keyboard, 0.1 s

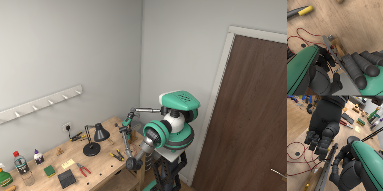R -119 1259 1350, 7 98 -19, -70 -9 -71, 0, tips 18 39 106, 19 51 107, 7 45 63, -10 41 57, -22 41 51. L -85 1254 1328, 51 36 78, 30 -93 23, 7, tips 17 -31 107, 18 -63 107, 6 -43 73, -10 -40 65, -22 -39 58. Base. Camera 1406, 2 52 85, 100 -3 0

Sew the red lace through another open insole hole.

R> ring 0 2 -1
